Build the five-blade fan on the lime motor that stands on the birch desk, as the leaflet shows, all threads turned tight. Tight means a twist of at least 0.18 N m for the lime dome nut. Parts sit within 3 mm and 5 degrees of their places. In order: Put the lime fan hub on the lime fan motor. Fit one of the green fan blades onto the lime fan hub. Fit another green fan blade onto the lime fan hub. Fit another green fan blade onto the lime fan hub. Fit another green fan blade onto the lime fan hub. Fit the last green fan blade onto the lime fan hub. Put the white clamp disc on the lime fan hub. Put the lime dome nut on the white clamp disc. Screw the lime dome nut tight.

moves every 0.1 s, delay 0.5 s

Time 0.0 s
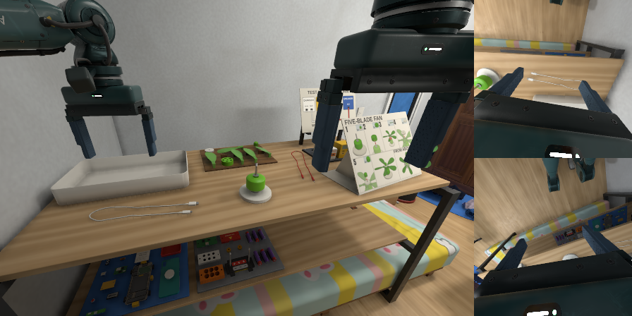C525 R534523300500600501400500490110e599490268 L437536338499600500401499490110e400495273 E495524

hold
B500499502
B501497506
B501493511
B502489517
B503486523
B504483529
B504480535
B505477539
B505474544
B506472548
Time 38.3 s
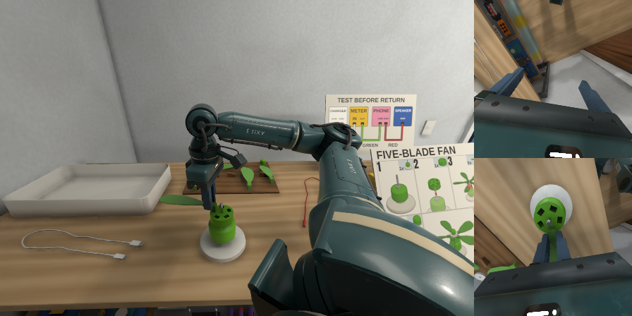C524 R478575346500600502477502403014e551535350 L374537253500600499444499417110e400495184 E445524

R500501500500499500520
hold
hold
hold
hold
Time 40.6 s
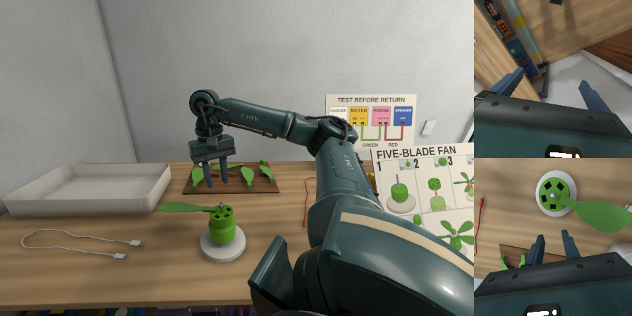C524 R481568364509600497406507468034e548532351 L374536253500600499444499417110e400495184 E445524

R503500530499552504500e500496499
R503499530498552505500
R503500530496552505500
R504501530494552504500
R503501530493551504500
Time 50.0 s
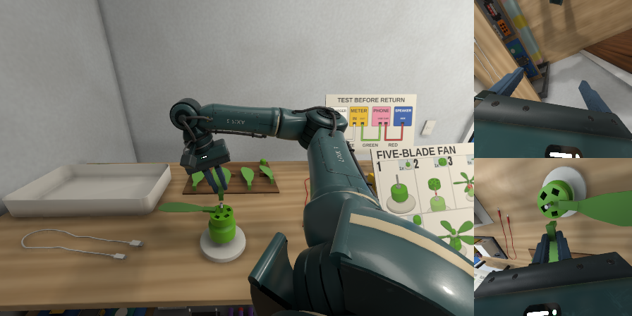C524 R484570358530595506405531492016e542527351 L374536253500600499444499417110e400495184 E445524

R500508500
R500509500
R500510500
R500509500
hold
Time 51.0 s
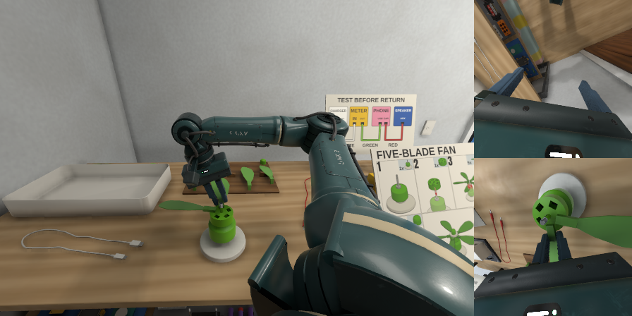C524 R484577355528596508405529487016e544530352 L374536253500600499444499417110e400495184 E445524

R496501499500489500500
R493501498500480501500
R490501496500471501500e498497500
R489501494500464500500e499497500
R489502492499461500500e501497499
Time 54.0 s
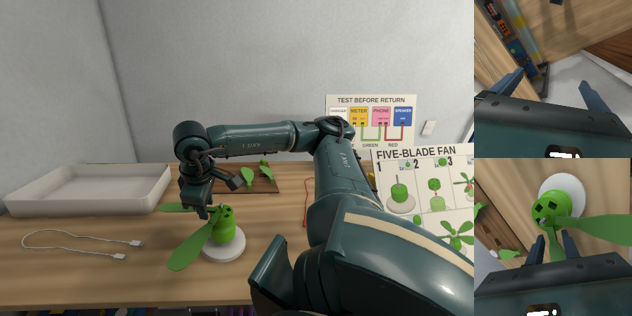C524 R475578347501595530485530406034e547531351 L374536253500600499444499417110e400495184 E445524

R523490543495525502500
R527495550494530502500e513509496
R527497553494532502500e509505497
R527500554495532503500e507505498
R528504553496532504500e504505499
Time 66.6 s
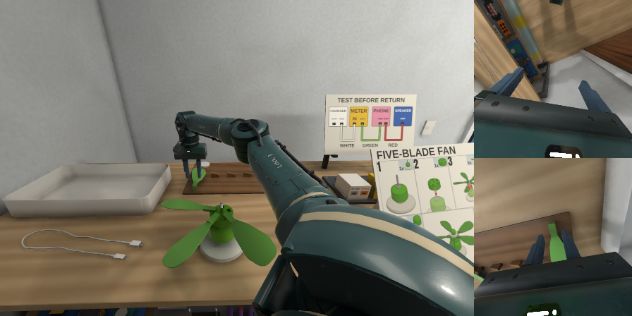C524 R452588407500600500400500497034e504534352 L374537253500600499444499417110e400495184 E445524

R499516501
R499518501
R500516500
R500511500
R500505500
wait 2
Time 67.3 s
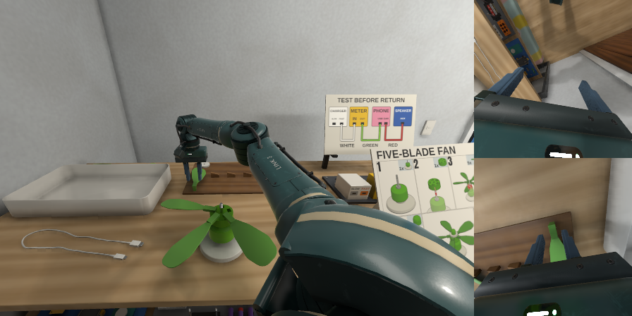C524 R452592407500600500400500497034e504535353 L374537253500600499444499417110e400495184 E445524

hold
R500500500500500500466
hold
hold
hold
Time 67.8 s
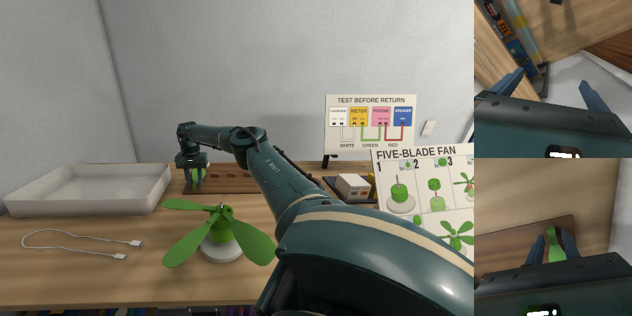C524 R452597407500600500400500497034e504538353 L374537253500600499444499417110e400495184 E445524

hold
hold
hold
hold
hold
hold
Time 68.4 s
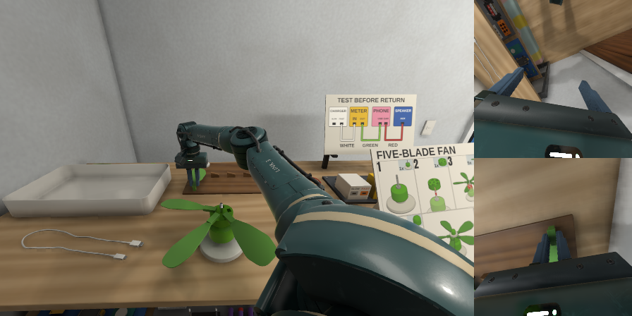C524 R452597407500600500400500497015e504538353 L374537253500600499444499417110e400495184 E445524

R500499500
R500496500
R500490500
R500483500
R502473496
R506463489500499500500
R512456480500498500500
R517455472500497500500e540474500
R521458464499496500500
R524463458499496500500
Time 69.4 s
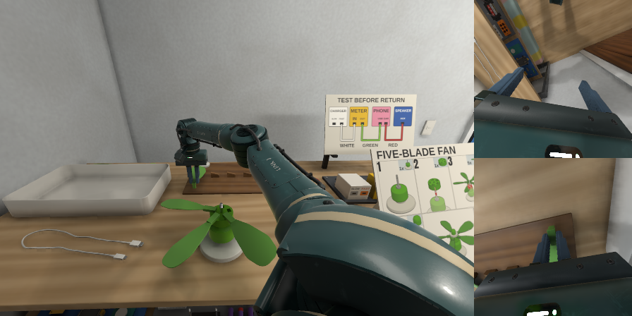C524 R452593407500600500400500497014e504536353 L374537253500600499444499417110e400495184 E445524

R527473454499497500500
R530486450499497499500
R531497448499496499500
R531502448499496499500
R528505452498497500500
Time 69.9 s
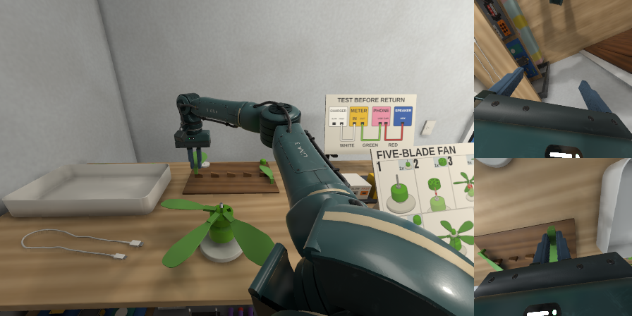C524 R460571395500600501400500492014e522524353 L374536253500600499444499417110e400495184 E445524

R524507459498498500500
R517510472
R508511486499499499500
R502511495
R500508499
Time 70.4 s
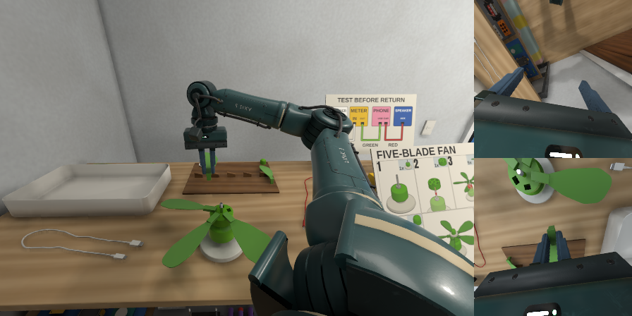C524 R476564369500600501401500486014e547528351 L374536253500600499444499417110e400495184 E445524

R500505500
hold
hold
hold
hold
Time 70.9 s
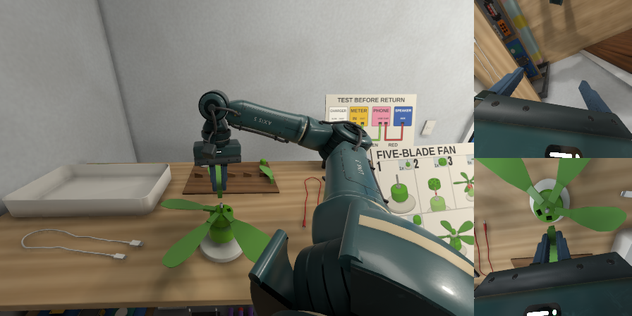C524 R483568356500600500401500483014e555535349 L374536253500600499444499417110e400495184 E445524

hold
R502501496501503501500
R503503493501507501500
R504505492501508501500
R504507493500507501500
R502507495
R501507498
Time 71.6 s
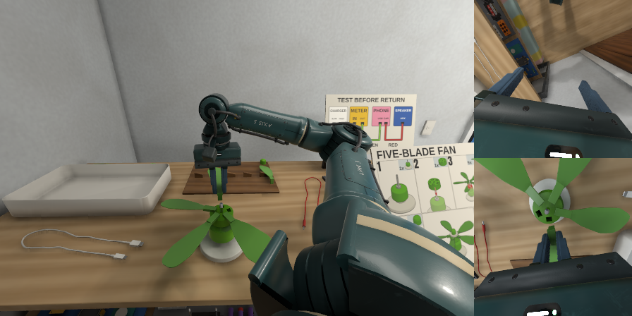C524 R483570356500600500401500484014e555535349 L374536253500600499444499417110e400495184 E445524

R500508500
R500510500
R500510500
R500508500
R500505500
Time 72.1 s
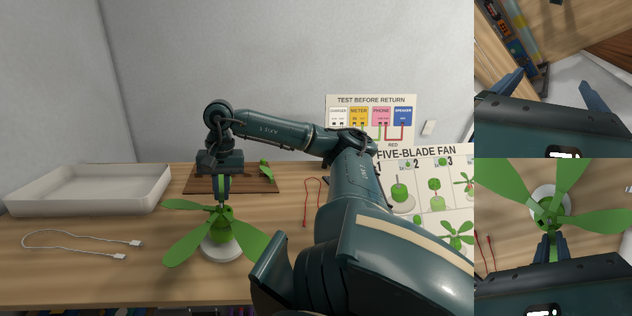C524 R485573353498600501400498494014e558538347 L374536253500600499444499417110e400495184 E445524

R500502500
hold
hold
R499502500500495500500
R497502500500488500500
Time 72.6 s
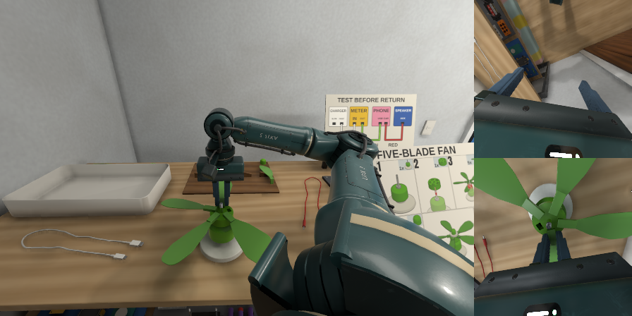C524 R485577353498600501400498494014e559539347 L374536253500600499444499417110e400495184 E445524

R494502499500478500500e495493501
R491502498500468500500
R490502496500462500500
R491502494500459500500
R492502493500458501500
R492502492500459501500
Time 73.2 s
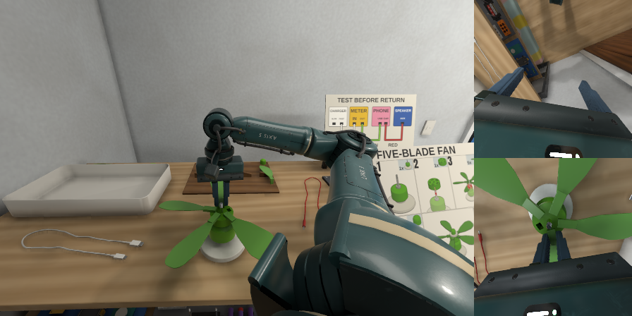C524 R484577353498600500402499482014e559539348 L374536253500600499444499417110e400495184 E445524

R494502491499461500500
R496502491499464500500
R497502493500473501500e498497500
R499502495500483501500e500496499
R500502498500492500500e499499500
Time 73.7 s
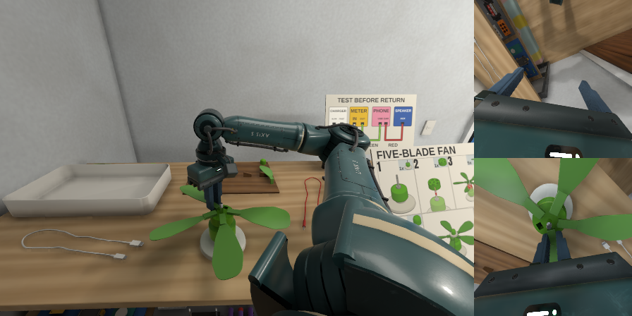C524 R480577350499600500433499426014e555536349 L374537253500600499444499417110e400495184 E445524

hold
R500502500499500500500
hold
hold
R500502500500501500520
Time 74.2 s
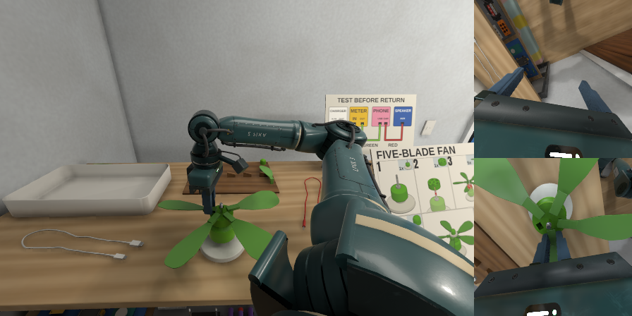C524 R477577346499600500483499401014e553534350 L374536253500600500444499417110e400495184 E445524

hold
hold
hold
hold
hold
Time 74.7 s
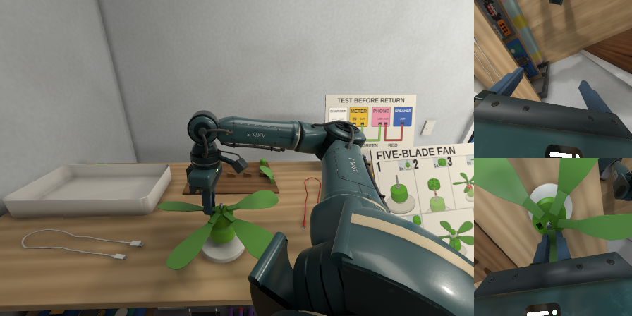C524 R477578346499600499485499401014e552534350 L374537253500600499444499417110e400495184 E445524

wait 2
R500500501
R500494501
R500487503
R500480512500504500500
R501477526500509500500
R503483544500516499500
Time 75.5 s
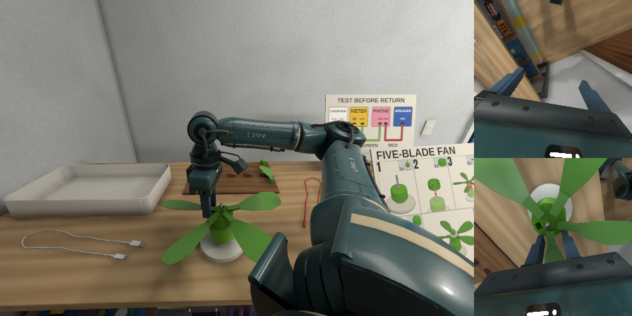C524 R477578346499600499485499401034e553534350 L374537253500600500444499417110e400495184 E445524

R506491558499521498500e494494501
R515496562499524498500e497496500
R526497559500526498500e502500499
R538498552500526498500
R547500545500525498500
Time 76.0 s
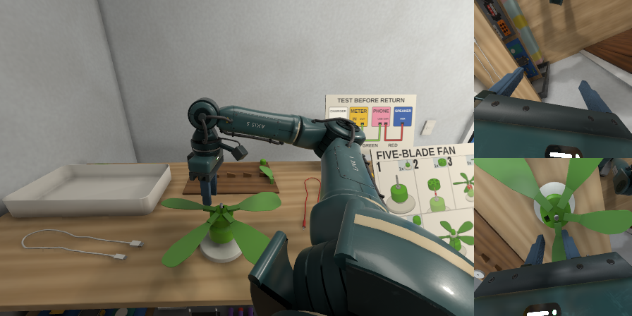C524 R478570352499600499478499402034e552533350 L374537253500600499444499417110e400495184 E445524

R553503540500525498500
R555505537500525498500
R553511539499525498500
R548519541499524498500
R543527543499524498500
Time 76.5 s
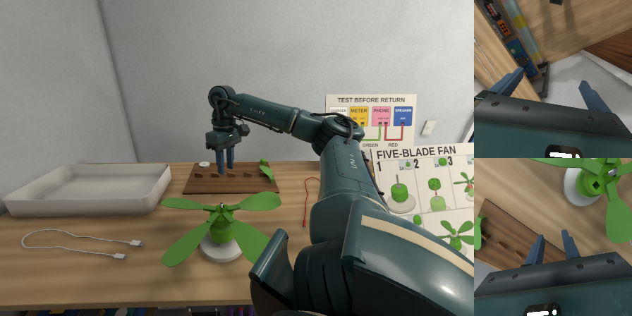C524 R488566383501600496438498421034e552532350 L374536253500600500444499417110e400495184 E445524

R536531542499523498500
R526527534500518498500
R517520524501512498500
R513516519501509499500
R509515513500507500500e482508505
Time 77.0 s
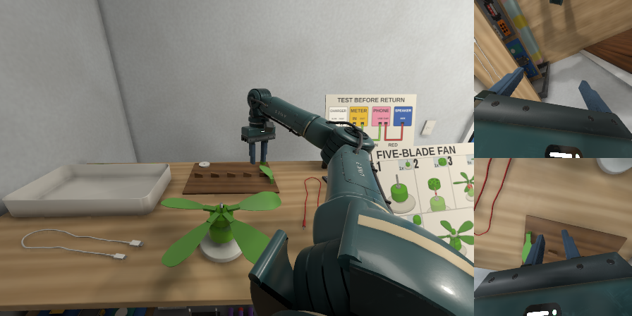C524 R516571404501600493410498457034e556537348 L374536253500600500444499417110e400495184 E445524

R504515507e491515503
R502512503501501499500e500512501
R501507501e503505500
Re502501500
R500501500
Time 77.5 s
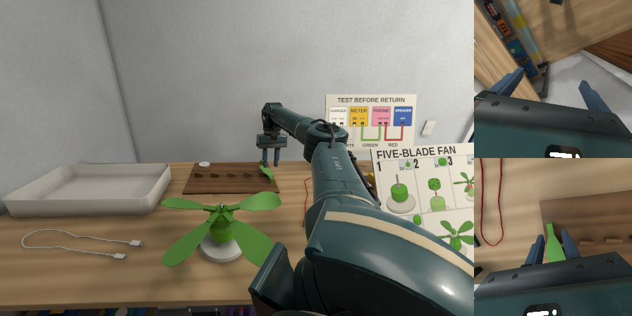C524 R529584421501600491401499486034e545536352 L374536253500600500444499417110e400495184 E445524

hold
hold
hold
R500504499500500501500
R501509497500501502500
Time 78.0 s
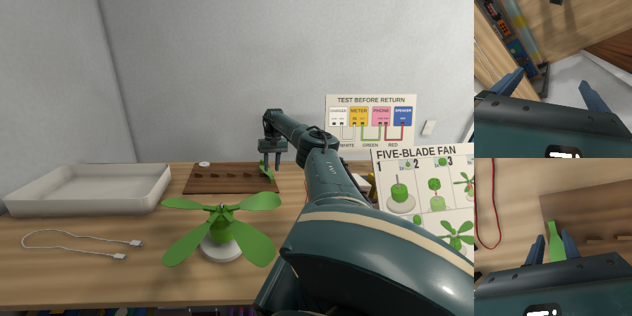C524 R530589422501600491401500490034e543540353 L374536253500600499444499417110e400495184 E445524

R501515496
R500518496501501501500
R500515498501500501500
R500511499500500501500
hold
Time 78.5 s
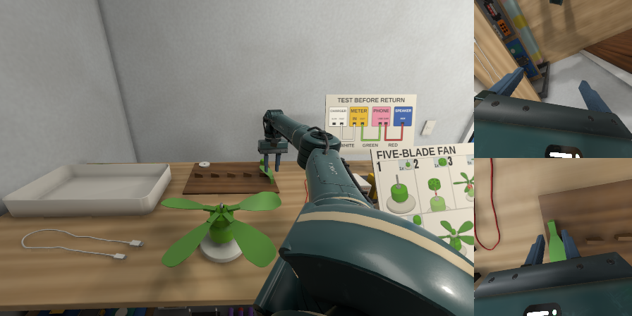C524 R530590422500600491401499490034e544540353 L374536253500600499444499417110e400495184 E445524

hold
hold
R500500500500500500466
hold
hold
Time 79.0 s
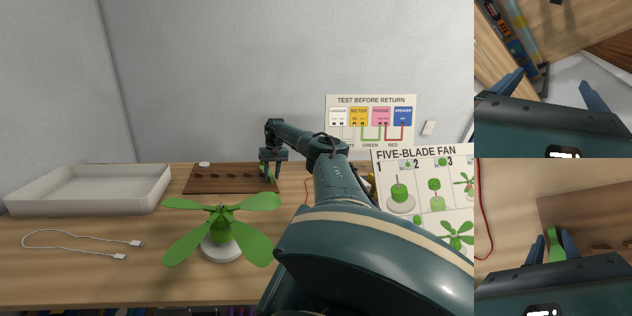C524 R530598421498600492400497491034e549543352 L374536253500600499444499417110e400495184 E445524

hold
hold
hold
hold
hold
hold
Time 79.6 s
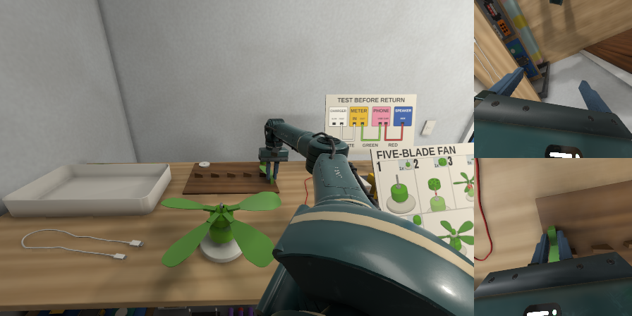C524 R530598421498600492400497491015e549543352 L374536253500600499444499417110e400495184 E445524

hold
R500499500
R500496500
R499488500
R499479500
R495469493
R487460482501499500500
R479456472
R472456465501499500500
R465461462501499499500
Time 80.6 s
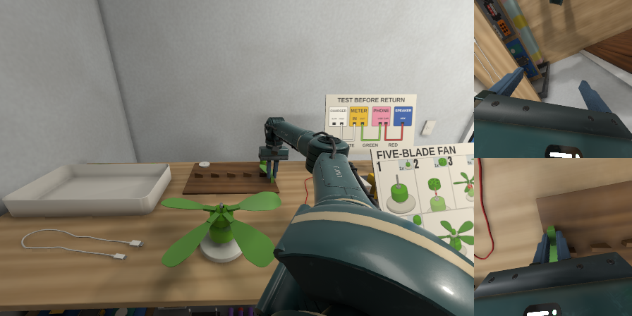C524 R530597421498600492400497491014e549543352 L374536253500600499444499417110e400495184 E445524

R458466462501499499500
R451476465500498500500
R444487469500498500500
R443495466501499500500
R448500459501499500500
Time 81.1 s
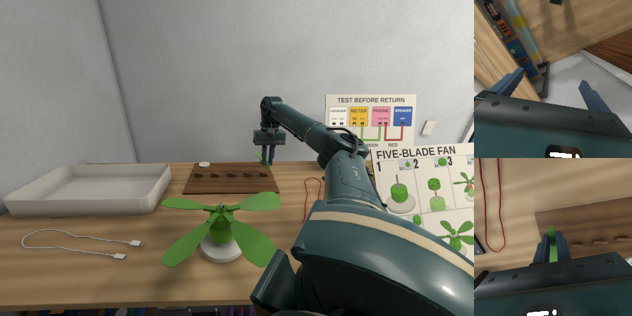C524 R522575410498600494401497489014e556540349 L374536253500600499444499417110e400495184 E445524

R461502450501498500500
R476504441501498500500e505500498
R488505440e511500496
R495506446500499501500
R498509461
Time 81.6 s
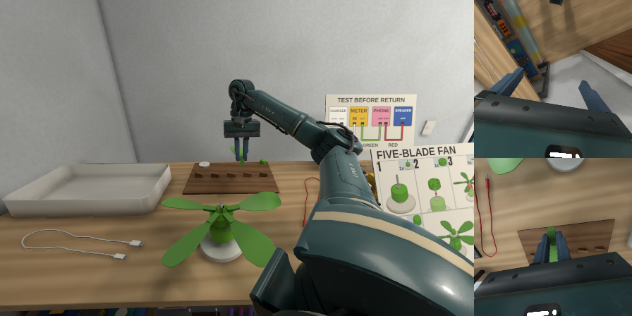C524 R495563391500600497401499487014e551538350 L374537253500600499444499417110e400495184 E445524

R499512479
R499511492499500500500
R500508498
R500504500
R500502501
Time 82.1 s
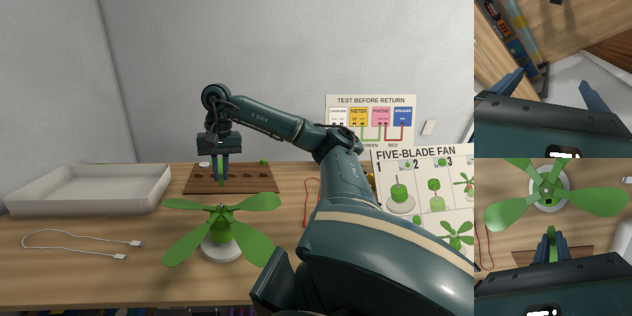C524 R484565364500600500401500485014e553538350 L374537253500600499444499417110e400495184 E445524

hold
hold
hold
hold
R502501496500503500500
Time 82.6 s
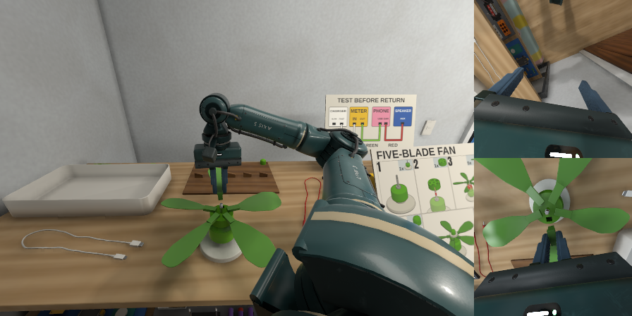C524 R483570356500600500401500484014e555539349 L374537253500600499444499417110e400495184 E445524

R503503492501506500500
R504505492501508501500
R503507493500507501500
R502507495
R501507498500501500500
R500508500
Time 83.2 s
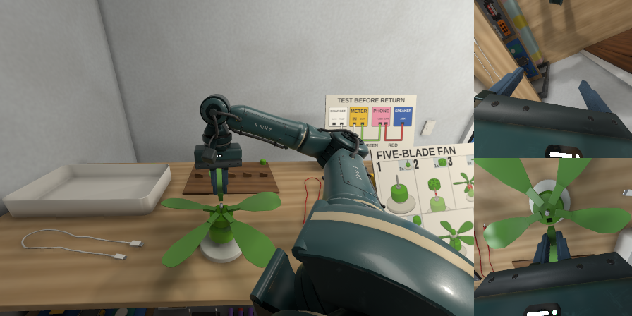C524 R484570355500600500401500487014e555540349 L374537253500600499444499417110e400495184 E445524

R500509500
R500510500
R500509500
R500505500
hold
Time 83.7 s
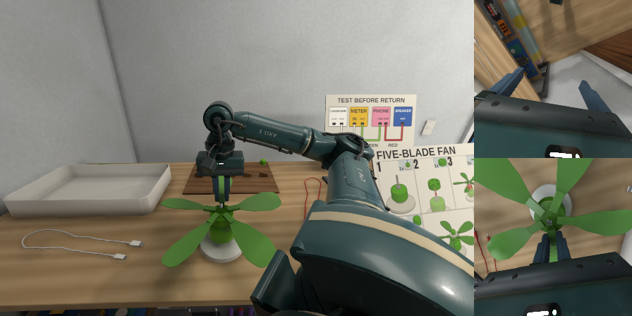C524 R485574352499600501400499495014e558541348 L374537253500600499444499417110e400495184 E445524

hold
R500501500
R500502500
hold
hold
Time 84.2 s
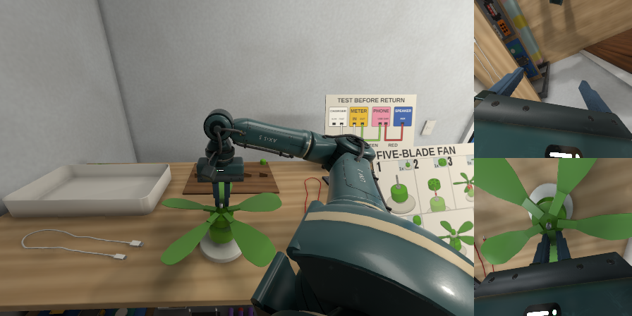C524 R485578353499600501400499495014e559542348 L374537253500600499444499417110e400495184 E445524

R500503499500500500540
R500503499500500500540
R500502500500500500540
R501502500500500500535
hold
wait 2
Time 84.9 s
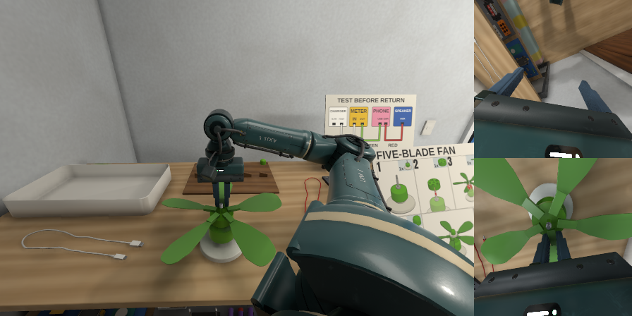C524 R485578353499600501400499495017e559542348 L374537253500600499444499417110e400495184 E445524

R500500500
hold
hold
R500497500
R500491500
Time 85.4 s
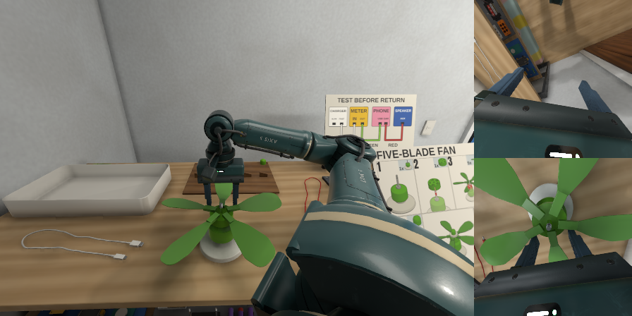C524 R485579352499600501400499495061e559542348 L374537253500600499444499417110e400495184 E445524

R501483498
R503474494
R504474491
R505483490
R504493492
hold
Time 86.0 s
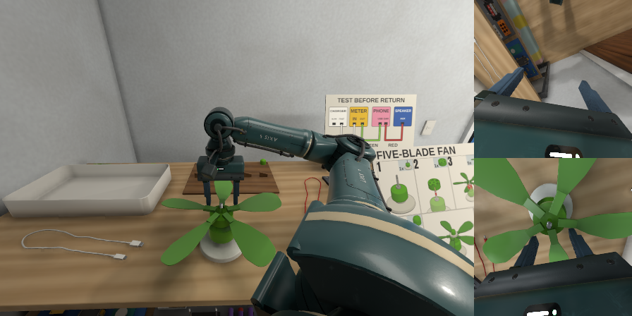C524 R485576352498600501400499495061e559542348 L374537253500600499444499417110e400495184 E445524

hold
R500500500
hold
B500500504
B501501516
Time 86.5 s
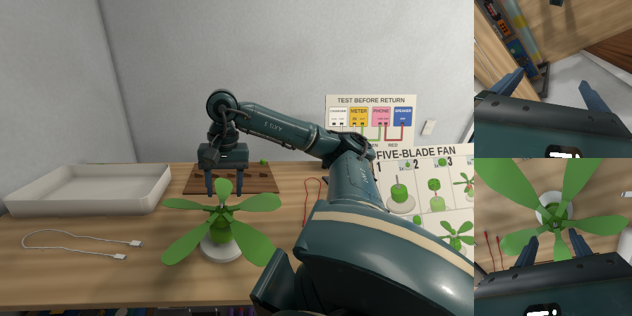C524 R487567348498600501400498495061e558540348 L374537253500600499444499417110e400495184 E445524

B501501533
B501501549
B502501560
B502502565
B502502566
B502502561
B502501551
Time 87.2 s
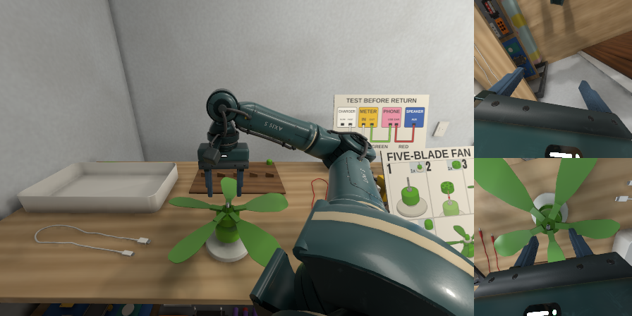C525 R487567348498600501400498495061e558540348 L374537253500600499444499417110e400495184 E445524

B501500537
B501500520
hold
hold
hold
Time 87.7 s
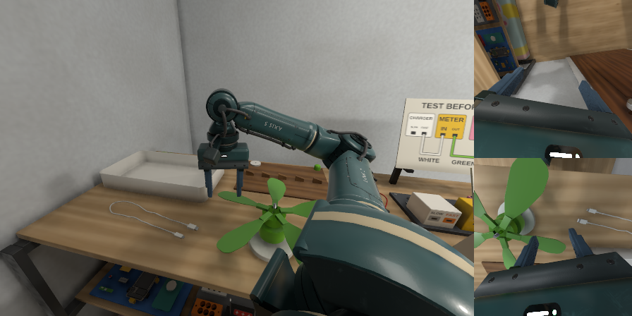C524 R487567348499600501400499495061e558540348 L374537253500600500444500417110e400495184 E445524

hold
hold
R502500505499504500514
R505500510498508501500
R510500519498515502500
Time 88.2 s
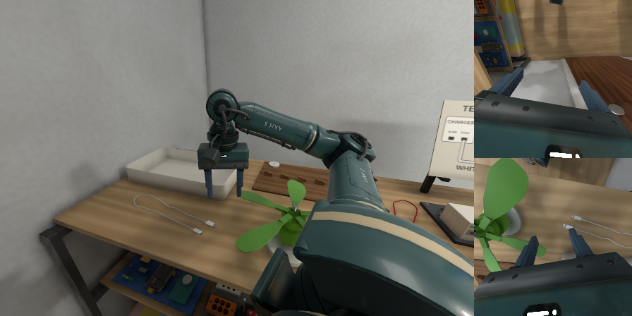C524 R487567348499600501400499495061e558540348 L374537253500600500444499417110e400495184 E445524

R514500529497523503500
R519500540496532504500
R522500549496538505500
R525500555497542506500
R527500558499545506500
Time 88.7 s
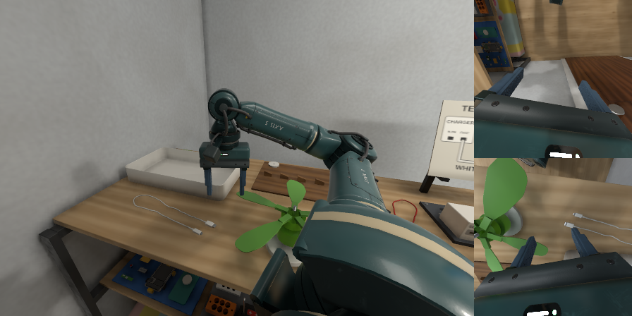C524 R488567350498600500400498501074e559541347 L374537253500600499444499417110e400495184 E445524

R527500559500546507500
R526500560500545509500
R526500561501545511500
R526500562502545513500
R526501563502545514500
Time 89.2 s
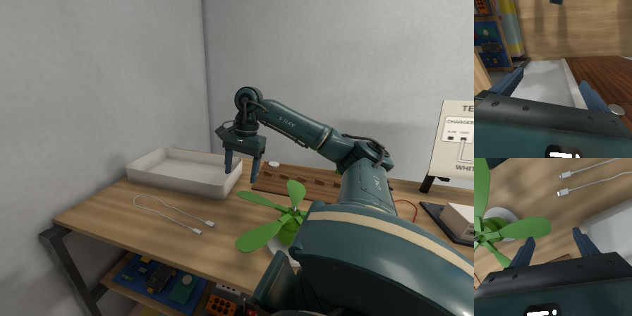C524 R497567370489599496415493552075e566544343 L374537253500600500444499417110e400495184 E445524

R527502562502545515500
R527506562502545515500
R527510561503545515500
R527517560505545513500
R528522558507545511500
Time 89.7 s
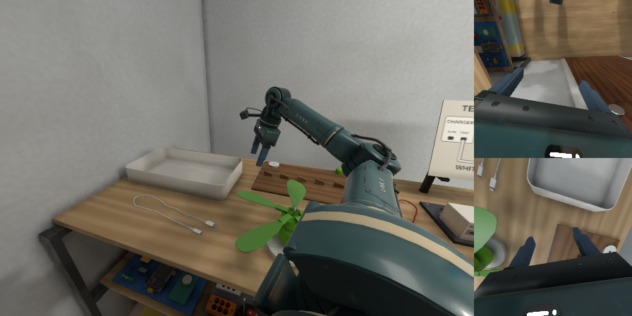C524 R513567406472595512493486599075e568544342 L374537253500600500444499417110e400495184 E445524

R525527552510543509500
R523529546512539506500
R519527537512531505500e486502507 Le500500500
R513523528511523505500
R507517516508513504500
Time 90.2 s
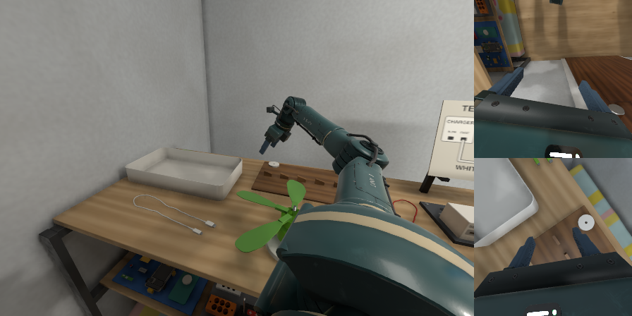C524 R528572439469586541572494569075e563543345 L374537253500600500444499417110e400495184 E445524

R502514506503505501500
R500510502501502500500
R498506501
R498503500
hold
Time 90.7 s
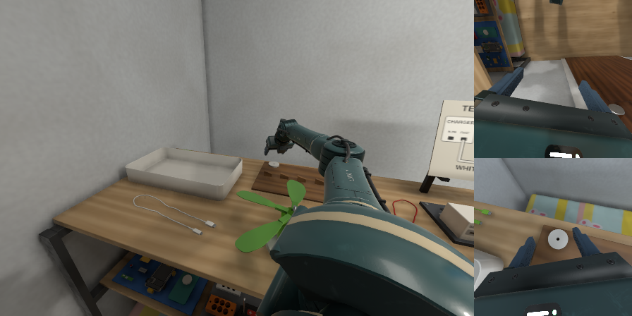C524 R540586461494573568599499510075e555545349 L374537253500600500444499417110e400495184 E445524

hold
hold
hold
R500504500
R500510500
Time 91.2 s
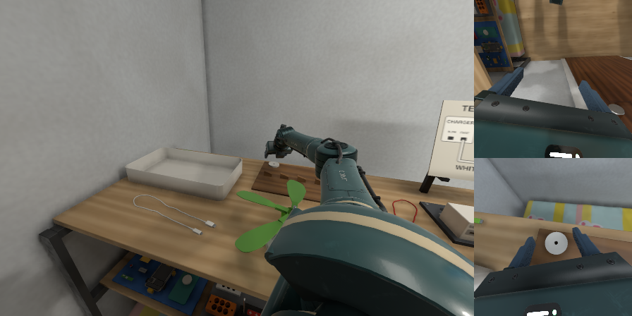C524 R540591463497571571600500505075e554546350 L374537253500600499444499417110e400495184 E445524

R500516500
R501519500
R500516500
R500511499
hold
R501502500
hold
